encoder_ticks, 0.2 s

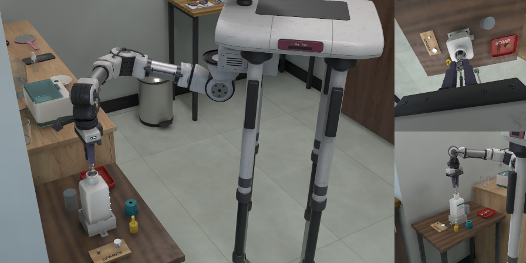R joints -5 102 -82 89 -78 98 -125, 589 422 274, 1 0 -100, 65 -76 1, 15. Torso joints 601. Base. Camera 26 1685 1204, 15 -84 -53, -98 -18 1
1993,3212,1109,3061,1159,3159,626,15,601,0,0,2048

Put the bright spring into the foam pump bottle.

1991,3211,1107,3060,1157,3158,626,12,601,0,0,2048
